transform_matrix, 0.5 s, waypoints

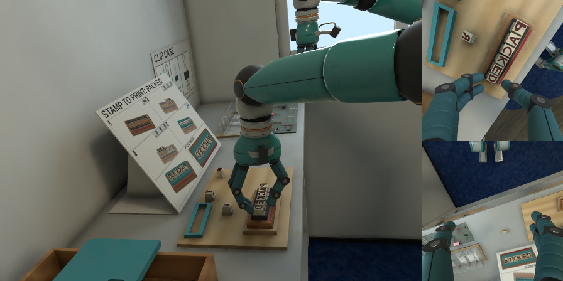R 480 0 222, 0 0 -100, 0 100 0, 126, tips 0 -75 146, 12 74 147, -12 74 147. L 475 409 71, 7 1 -100, -77 -64 -6, 29, tips 0 24 146, 12 -23 147, -12 -22 147. Camera 194 975 446, 51 -78 -35, -86 -50 -15
right matrix: -1.000 0.002 -0.001 0.480 0.002 1.000 0.000 0.000 0.001 0.000 -1.000 0.222; gripper: 0.126; thumb: 0.000 -0.075 0.146; index: 0.012 0.074 0.147; middle: -0.012 0.074 0.147
left matrix: 0.639 -0.766 0.072 0.475 -0.768 -0.640 0.005 0.409 0.042 -0.058 -0.997 0.071; gripper: 0.029; thumb: 0.000 0.024 0.146; index: 0.012 -0.023 0.147; middle: -0.012 -0.022 0.147

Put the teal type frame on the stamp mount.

right matrix: -1.000 0.002 0.000 0.480 0.002 1.000 0.001 0.000 0.000 0.001 -1.000 0.222
left matrix: 0.414 -0.910 0.032 0.584 -0.910 -0.414 0.009 0.425 0.005 -0.033 -0.999 0.078; gripper: 0.045; thumb: 0.000 0.032 0.146; index: 0.012 -0.030 0.147; middle: -0.012 -0.031 0.146
